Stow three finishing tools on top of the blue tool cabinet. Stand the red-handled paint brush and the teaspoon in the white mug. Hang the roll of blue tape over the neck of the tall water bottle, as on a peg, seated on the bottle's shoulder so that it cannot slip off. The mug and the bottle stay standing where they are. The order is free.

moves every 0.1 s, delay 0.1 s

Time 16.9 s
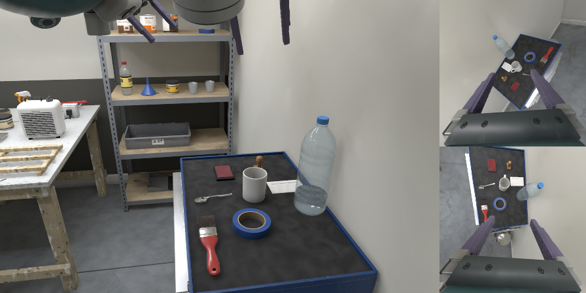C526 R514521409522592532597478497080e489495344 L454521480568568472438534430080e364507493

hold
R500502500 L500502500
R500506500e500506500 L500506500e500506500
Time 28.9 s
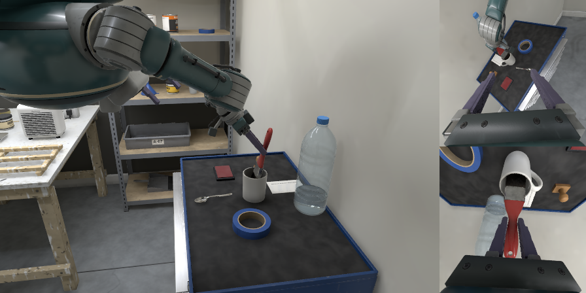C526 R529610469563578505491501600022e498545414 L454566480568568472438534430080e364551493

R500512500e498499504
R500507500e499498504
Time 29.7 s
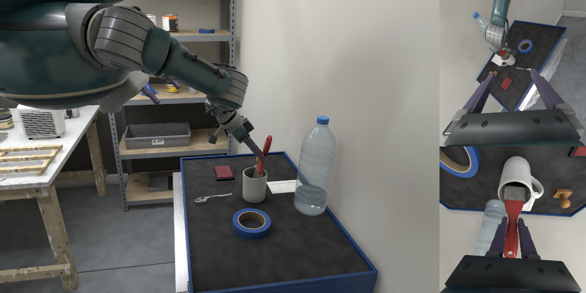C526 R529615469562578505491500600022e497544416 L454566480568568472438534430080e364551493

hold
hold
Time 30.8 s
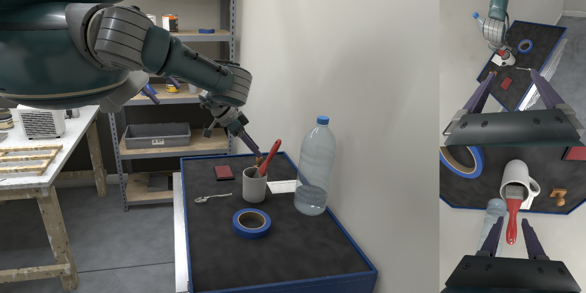C526 R522607468562578506491500600040e500541415 L454566480568568472438534430080e364551493

R478486498e501489508
R487491499e500491507
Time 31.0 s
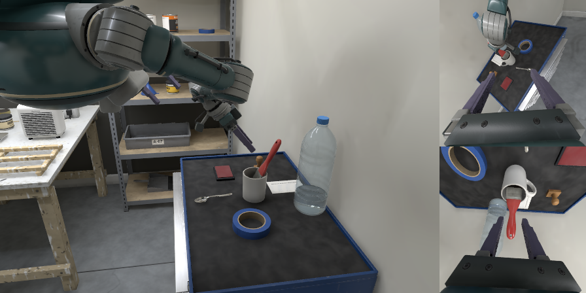C526 R517604468562578506491500600040e500540415 L454566480568568472438534430080e364551493

R494496500e499496504
hold
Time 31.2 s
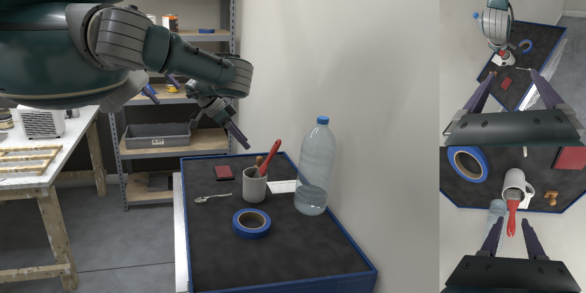C526 R514601468563578505491500600040e500538417 L454566480568568472438534430080e364551493

hold
hold
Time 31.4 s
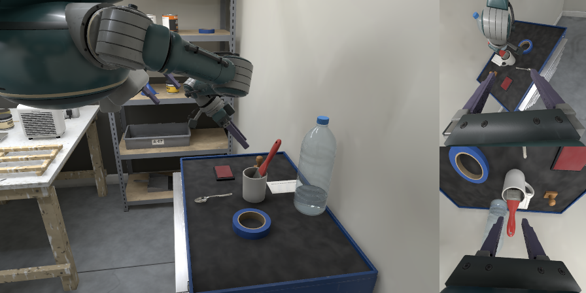C526 R514601468563578505491500600040e500538417 L454566480568568472438534430080e364551493

R500500499502503500500
R500501497505507500500
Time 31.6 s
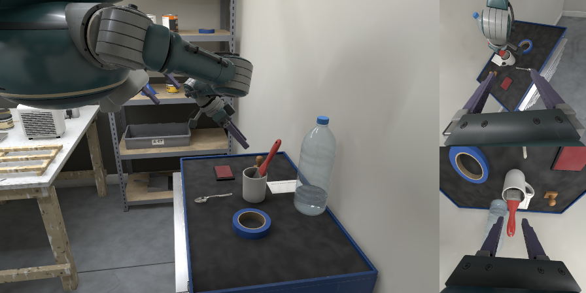C526 R514601468563578505491500600040e500538417 L454566480568568472438534430080e364551493

R500502495510513500500e501499500
R500503494513518500500e502498499
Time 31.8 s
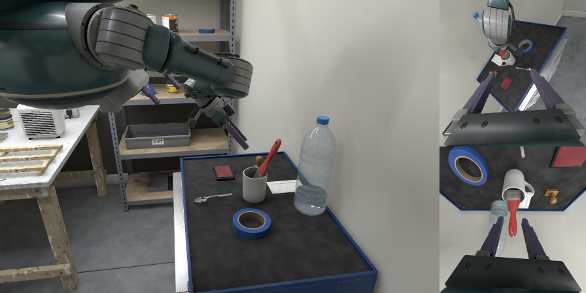C526 R514602467563578505501493600040e500538417 L454566480568568472438534430080e364551493

R501503493516521500500e502497499
R501504492518523500500e502500497
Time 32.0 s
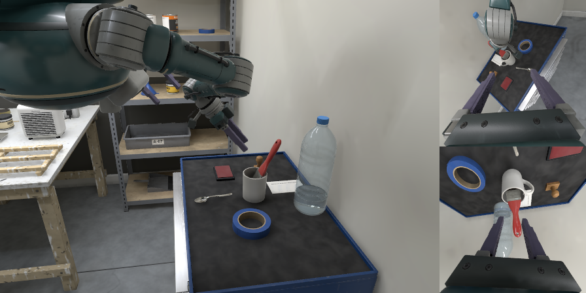C526 R514602466563577504512485598040e500538417 L454566480568568472438534430080e364551493

R500505492518524500500e501500498
R499506492518524501500e500504497
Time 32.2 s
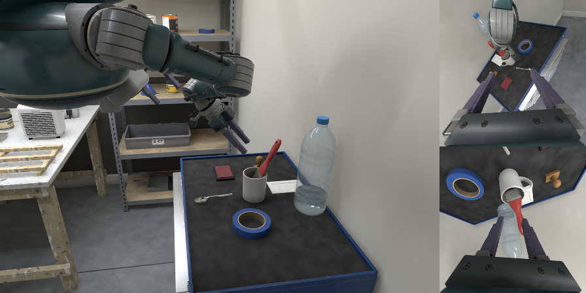C526 R514603463564577503532470590040e501538416 L454566480568568472438534430080e364551493

R500506492519523500500e501503496
R500507491519523500500e501503497
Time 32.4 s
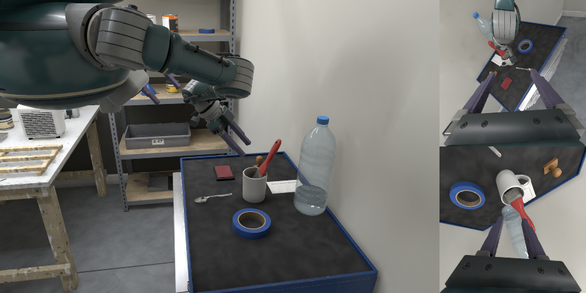C526 R514604462564577502543461582040e501538416 L454566480568568472438534430080e364551493

R500507492519524500500e500502498
R500508492518524500503e499503498
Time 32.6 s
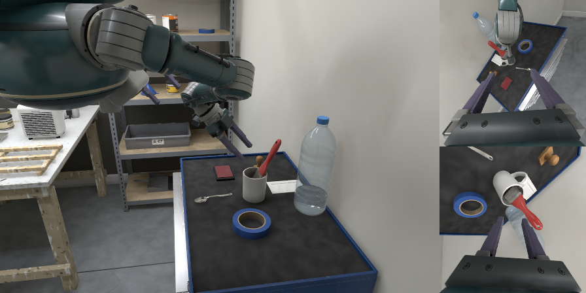C526 R514606461565576502555451567040e501539415 L454566480568568472438534430080e364551493

R500509492519523499500e499503499
R500509492519523499500e500503499
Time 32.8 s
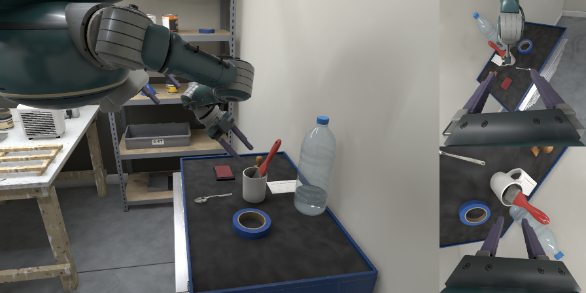C526 R514607459565576501565443550040e501539415 L454566480568568472438534430080e364551493

R500508492519524499500e500502499
R500509492519524499500e499503498
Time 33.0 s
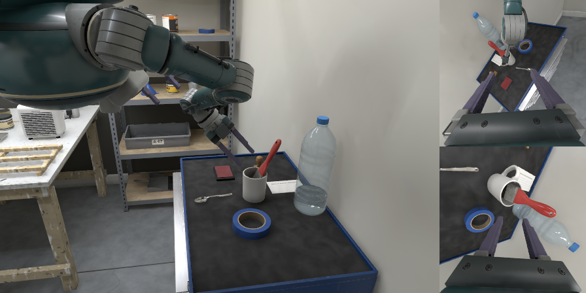C526 R514610457566575500573436525043e501540414 L454566480568568472438534430080e365551494

R500510492519523499500e498506496
R500510492519523499500e499505497
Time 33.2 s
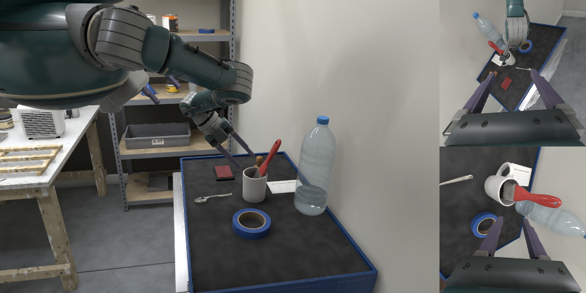C526 R514611456567575499574434509043e500541414 L454566480568568472438534430080e365551493

R500510492520523499500e499505498
R500510492520523499500e499504499
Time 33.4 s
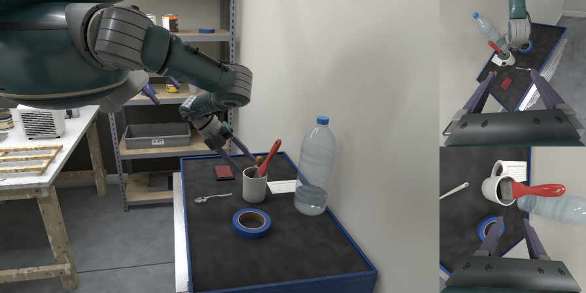C526 R514613454567574498574433487043e500542413 L454566480568568472438534430080e364551493

R500511492519523499500e498505498
R500512492519522498500e497504500
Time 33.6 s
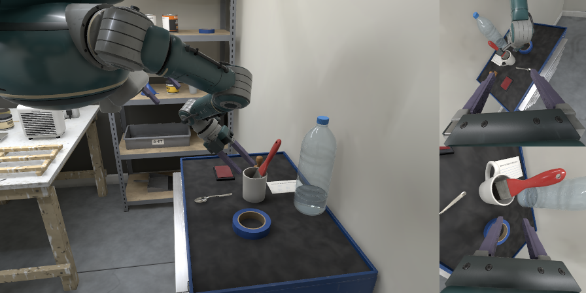C526 R514615452567574498569436466043e500543413 L454566480568568472438534430080e365551493

R500512492520522498500e497506499
R500512492520523498500e497505499
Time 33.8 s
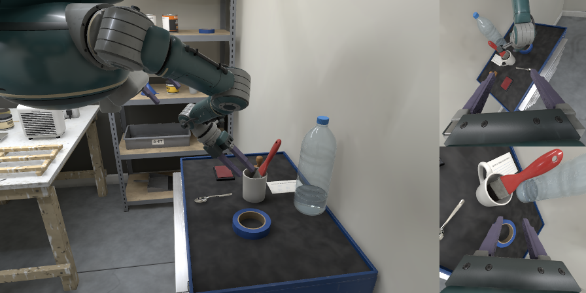C526 R514619450568573497559443442043e499544413 L454566480568568472438534430080e364551493

R500512492520523498500e497506499
R500512492520523498500e496505500
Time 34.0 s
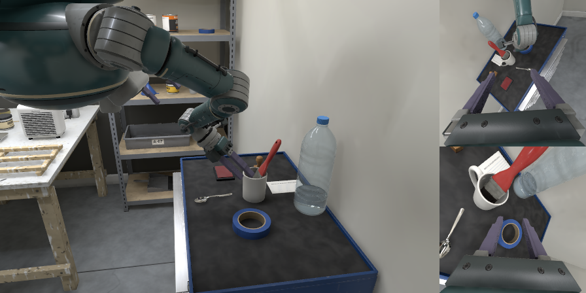C526 R514621448569573496547452426043e498546413 L454566480568568472438534430080e364551493

R500513492520522498500e496507498
R500513492520522498500e496507498
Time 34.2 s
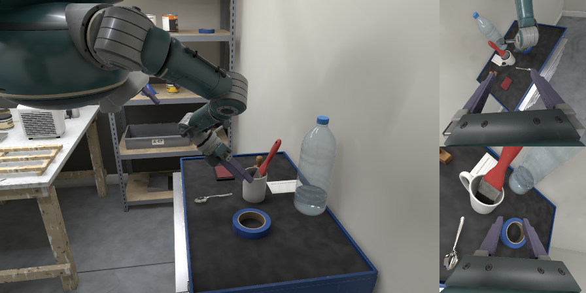C526 R514624447569572496533463413043e497547413 L454566480568568472438534430080e364551493

R499513492520522498500e495508499
R501513492520522497500e495509496
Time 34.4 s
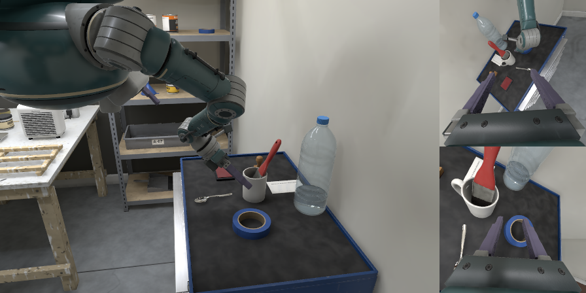C526 R514626445569572495522472407043e497548412 L454566480568568472438534430080e364551493

R502515492518520498500
R503517493516517498500
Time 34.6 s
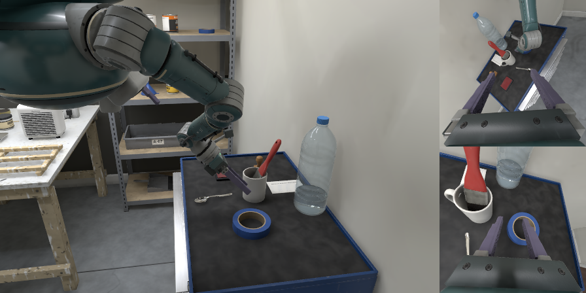C526 R514630443570571494503488401043e495551411 L454566480568568472438534430080e364551493

R506519495511512498500
R508520497507507499500
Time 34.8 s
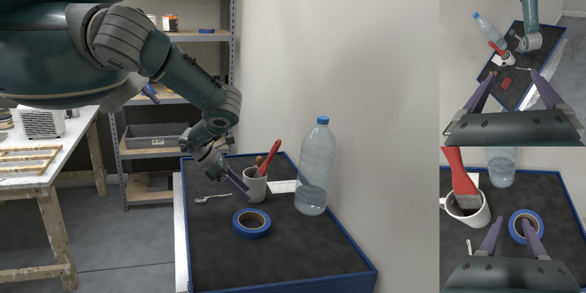C526 R515634442570571494494497400043e493554410 L454566480568568472438534430080e364551493

R508517498
R506511499
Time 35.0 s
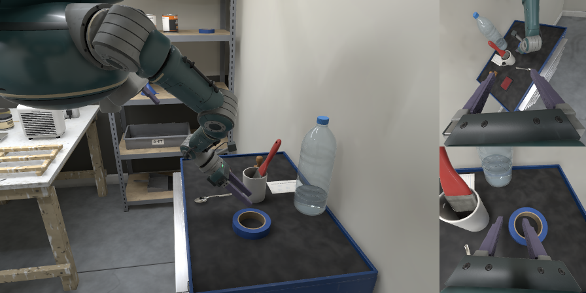C526 R517637442570571493491500400043e492555410 L454566480568568472438534430080e364551493

R503506500
R501502500500500500500
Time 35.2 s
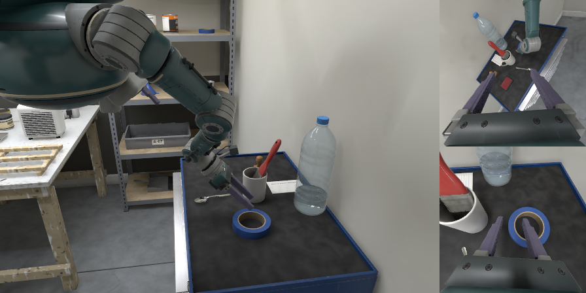C526 R518639442570571494491500400043e491556410 L454566480568568472438534430080e364551493

hold
hold
R501504500
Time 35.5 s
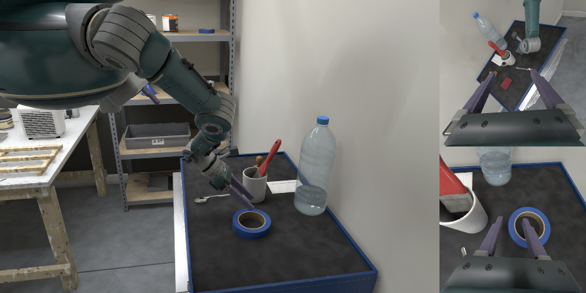C526 R518639442570571494491500400043e491556410 L454566480568568472438534430080e364551493

R503510499e494502505
R504515499e490504508
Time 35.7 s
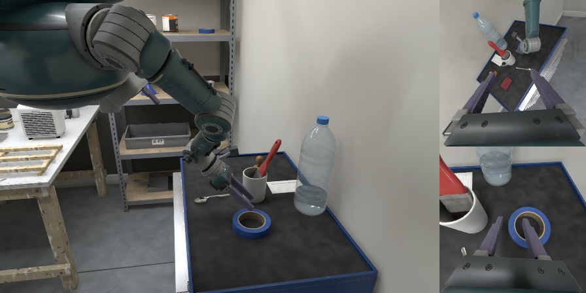C526 R518640442570571494491500400043e489557411 L454566480568568472438534430080e364551493

R504517500
R502515500
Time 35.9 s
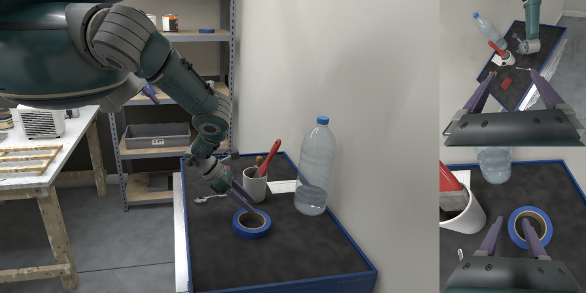C526 R519643441571571494491500400043e488557412 L454566480568568472438534430080e364551493

R500510500
R500505500
